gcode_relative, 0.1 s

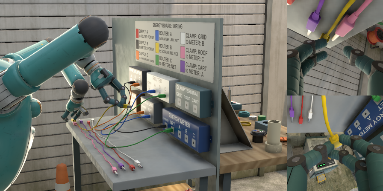R 452 -172 205, 53 -40 -75, 82 46 33, 0, tips 0 -10 144, 12 13 146, -12 -7 140. L 364 380 28, -10 66 -74, -86 -43 -27, 26, tips 0 22 145, 12 -21 147, -12 -20 146. Base. Camera 27 -1535 510, 34 92 -19, 94 -35 -1

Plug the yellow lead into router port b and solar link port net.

T2 G91 G1 X2.1 Y0.6 Z4.4 A0.0 B0.0 C0.0 S25.4
